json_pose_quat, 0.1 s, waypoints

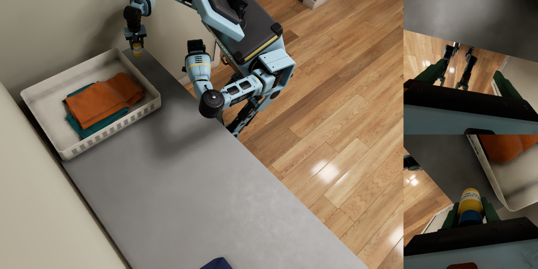R 487 -366 139, 1 0 -100, 99 -14 1, 46. L 302 -13 158, -8 -2 -100, 21 -98 0, 110. Base. Camera 874 947 1367, -30 -44 -84, -88 48 6
{"right": {"position": [0.487, -0.366, 0.139], "rotation": [0.002, 0.756, 0.654, 0.002], "gripper": 0.046}, "left": {"position": [0.302, -0.013, 0.158], "rotation": [0.006, 0.993, 0.106, -0.042], "gripper": 0.110}, "base": [0.000, 0.000, 0.000]}

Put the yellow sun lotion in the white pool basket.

{"right": {"position": [0.528, -0.372, 0.174], "gripper": 0.044}, "left": {"position": [0.302, -0.012, 0.158], "rotation": [0.005, 0.993, 0.105, -0.047]}, "base": [0.001, 0.000, 0.000]}
